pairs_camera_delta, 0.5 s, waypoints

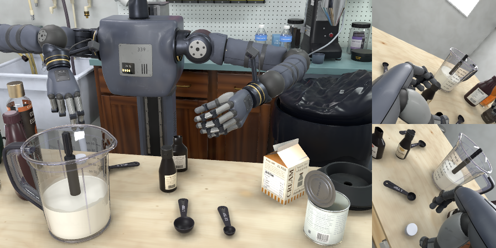R -290 -11 960, 2 91 41, 40 36 -84, 54, tips 15 12 124, 24 81 126, 6 82 125, -10 40 66, -21 39 59. L 35 -22 892, -94 30 12, 1 -36 93, 62, tips 15 -8 124, 21 -85 125, 4 -85 125, -12 -85 121, -28 -88 109. Camera 498, -2 -91 -41

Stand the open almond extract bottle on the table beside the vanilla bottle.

done
